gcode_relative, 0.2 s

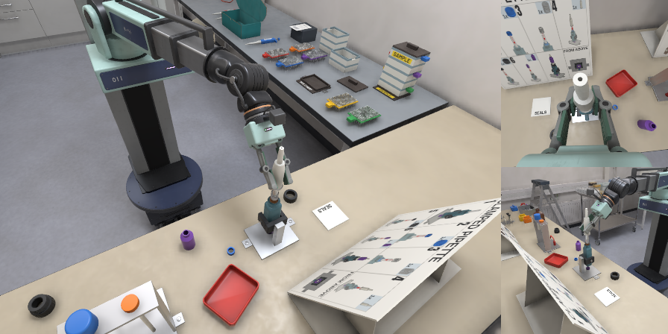R 852 150 234, 76 -6 -65, -8 -100 0, 25. Base. Camera 1156 -105 681, -59 35 -72, 49 87 3

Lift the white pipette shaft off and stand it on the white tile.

G91 G1 X7.2 Y18.2 Z11.3 A0.0 B0.1 C1.0 S0.4
